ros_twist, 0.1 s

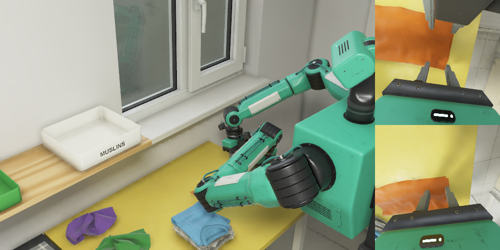R 597 -145 821, -21 1 -98, 0 -100 -1, 40. L 498 -149 822, 22 1 -98, 0 -100 -1, 40. Base. Camera -458 1077 1907, 65 -58 -49, -67 -75 0

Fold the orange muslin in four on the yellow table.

right_twist: {linear: {x: 0.007, y: -0.011, z: -0.036}, angular: {x: 0.00, y: 0.00, z: 0.00}}
right_gripper: {position: 0.040}
left_twist: {linear: {x: 0.013, y: -0.002, z: -0.034}, angular: {x: 0.00, y: 0.00, z: 0.00}}
left_gripper: {position: 0.040}
cmd_vel: {linear: {x: 0.000, y: 0.000}, angular: {z: 0.00}}
